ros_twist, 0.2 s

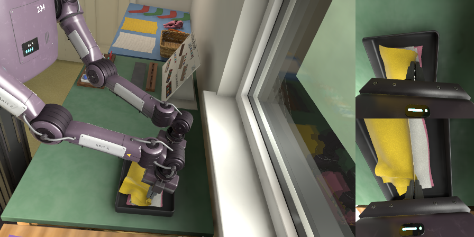R 579 -102 34, -24 -2 -97, 97 8 -24, 2. L 563 76 34, -24 -2 -97, 97 8 -25, 2. Base. Camera 693 -688 846, -10 78 -61, 96 25 16

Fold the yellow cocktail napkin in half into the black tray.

right_twist: {linear: {x: 0.000, y: 0.000, z: 0.000}, angular: {x: 0.01, y: 0.00, z: 0.00}}
right_gripper: {position: 0.016}
left_twist: {linear: {x: 0.002, y: 0.001, z: -0.003}, angular: {x: 0.00, y: 0.00, z: 0.00}}
left_gripper: {position: 0.016}
cmd_vel: {linear: {x: 0.000, y: 0.000}, angular: {z: 0.00}}
